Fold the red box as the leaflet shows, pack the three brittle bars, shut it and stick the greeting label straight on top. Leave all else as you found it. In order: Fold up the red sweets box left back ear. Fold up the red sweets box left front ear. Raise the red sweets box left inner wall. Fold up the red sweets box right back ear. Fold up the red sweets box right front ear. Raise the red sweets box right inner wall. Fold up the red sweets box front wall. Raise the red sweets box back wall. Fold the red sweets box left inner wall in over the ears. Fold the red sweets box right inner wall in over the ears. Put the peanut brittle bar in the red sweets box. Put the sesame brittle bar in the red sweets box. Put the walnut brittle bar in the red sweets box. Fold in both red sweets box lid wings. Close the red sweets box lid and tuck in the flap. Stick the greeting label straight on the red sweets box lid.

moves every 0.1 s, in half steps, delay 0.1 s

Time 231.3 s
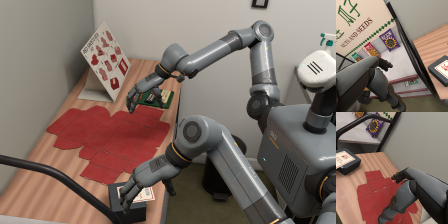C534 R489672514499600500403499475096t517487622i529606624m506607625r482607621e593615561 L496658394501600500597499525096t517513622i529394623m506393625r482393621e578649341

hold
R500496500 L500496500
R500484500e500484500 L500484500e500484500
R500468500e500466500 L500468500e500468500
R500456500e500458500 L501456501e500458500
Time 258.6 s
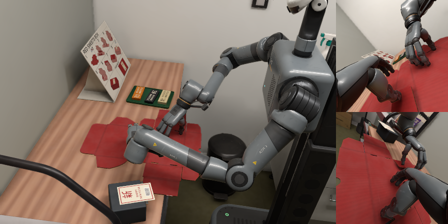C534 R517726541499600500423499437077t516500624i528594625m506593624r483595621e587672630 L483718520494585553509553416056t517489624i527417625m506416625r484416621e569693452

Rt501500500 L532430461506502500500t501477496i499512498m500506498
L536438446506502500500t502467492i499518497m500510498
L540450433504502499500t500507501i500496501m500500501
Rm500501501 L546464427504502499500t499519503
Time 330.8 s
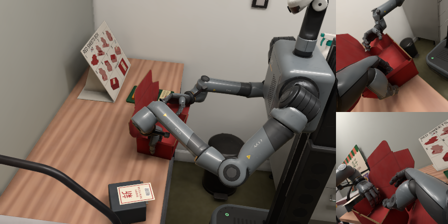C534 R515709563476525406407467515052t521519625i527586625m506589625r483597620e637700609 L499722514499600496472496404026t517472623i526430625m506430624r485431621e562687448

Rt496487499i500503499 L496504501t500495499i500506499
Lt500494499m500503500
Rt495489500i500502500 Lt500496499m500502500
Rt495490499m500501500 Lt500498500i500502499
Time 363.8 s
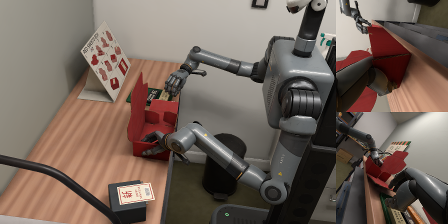C534 R519716614467581451455441433028t516524623i526569625m506569624r485570621e627688629 L490723510423564501493493401003t516464623i524445624m506444624r487444620e601704449

R499520496
hold
hold
hold
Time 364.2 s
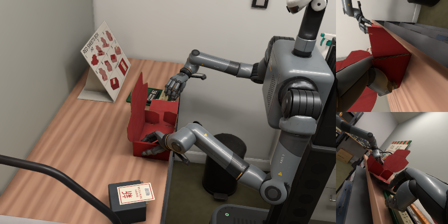C534 R520721614467581451455441433028t516524623i526569625m506569624r485569621e627689628 L490723510423564501493493401003t516464623i524445624m506444624r487444620e601704449

R498464482
R495432459
R492448434
R487480412500500500500
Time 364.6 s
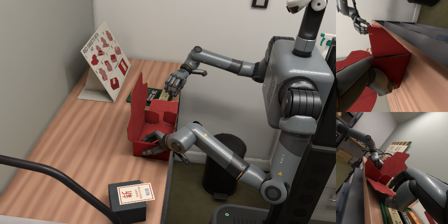C534 R519711608467581451455441433028t516524623i526569625m506569624r485569621e628688629 L490723510423564501493493401003t516464623i524445624m506444624r487444620e601704449

R486504405
R486518405
R484530407
R486532411
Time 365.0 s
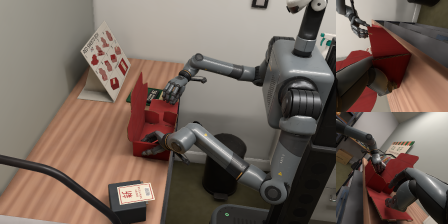C534 R517712589467581451455441433028t516524623i526569625m506569624r485569621e629691625 L490723510423564501493493401003t516464623i524445624m506444624r487444620e601704449

R490524421e491512483
R493514432 Lt509463480m500513493
R496506443
R498502456
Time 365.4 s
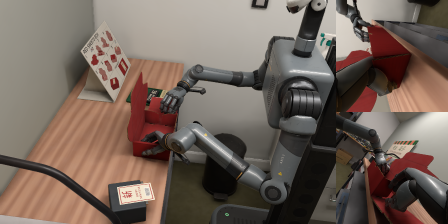C534 R514718570467581451455441433028t516524623i525569625m506569624r485569621e627695621 L490723510423564501493493401003t516464623i524445624m506444624r487444620e601704449

R500500477
R501498501
R500492531
R502484555
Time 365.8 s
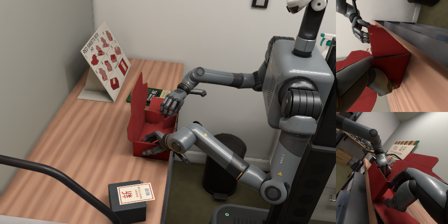C534 R515717567467581451455441433028t516524623i525569625m506569624r485569621e626695620 L490723510423564501493493401003t516464623i524445624m506444624r487444620e601704449

R508472569
R515462573500502500500
R518460576
R520466577
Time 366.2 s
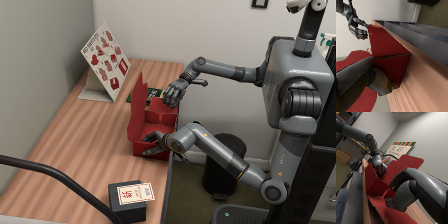C534 R517711580466581452454441433028t516524623i526569625m506569624r485569621e630692624 L490723510423564501493493401003t516464623i524445624m506444624r487444620e601704449

R517478583500502500500
R517490586
R517502586500502497500
R514518580500502497500
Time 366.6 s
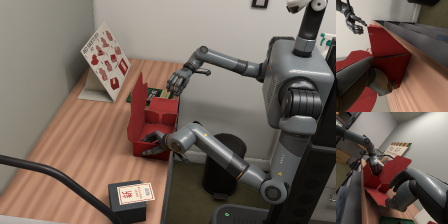C534 R522705601465581452454441434028t516524623i526569625m506569624r485569621e633688628 L490723510423564501493493401003t516464623i524445624m506444624r487444620e601704449

R511548552500502500500
R506570523
R503564503
R499544496
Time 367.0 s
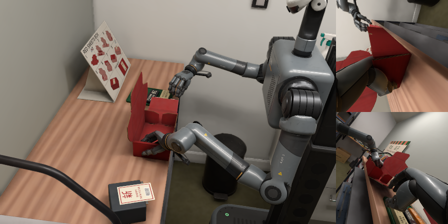C534 R524716610465580452453441435028t516524623i526569625m506569624r485569621e634689627 L490723510423564501493493401003t516464623i524445624m506444624r487444620e601704449

R497522494
hold
hold
hold
R497506486
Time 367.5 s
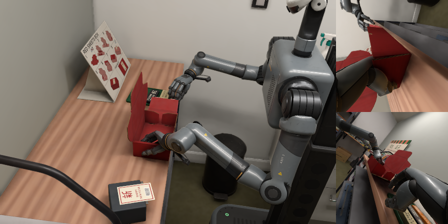C534 R524720610465581452453441435028t516524623i526569625m506569624r485569621e634691625 L490723510423564501493493401003t516464623i524445624m506444624r487444620e601704449

R492508470
R485498463493500504500
R478484462486498509500t500497500i500505500m500503500r500503500
R467470457483494512500t500494501i501512501m500509501r499506500
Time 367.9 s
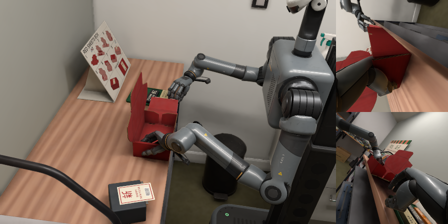C534 R523720606464579451453439436025t516524623i525565624m506567624r485569621e633692624 L490723510423564500493492401003t516465623i524445624m506445624r487444620e601704449

R457454453485488510500t500495500i501515501m500511501e456506496
R453444448492482506500i501513501e444496509
R454442444499478501500i500505500m500501500
R464440437506474497500m500498500
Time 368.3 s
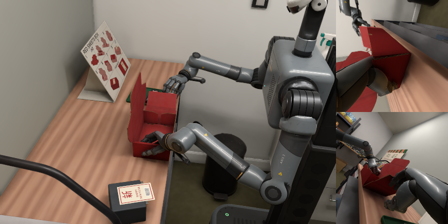C534 R515710596463571440463429440042t516519623i526578625m506577625r485575621e625693623 L490723509423564500494492401003t516465623i524445624m506445624r487445620e601704449

R471446430514470494500i500499500
R476458424518470493500i500499500
R480474425520472494500i500499500
R481492428523472494500i500499500
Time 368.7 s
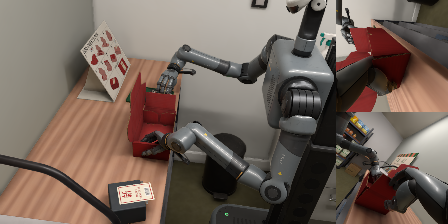C534 R509699580479577440475436427041t516519623i526577625m506575625r485575621e609689626 L490723509423564500494492401003t516465623i524445624m506445624r487445620e601704449

R481508434525476494500
R482524447531484494500i500499500
R485534461534492494500
R487540476535498495500
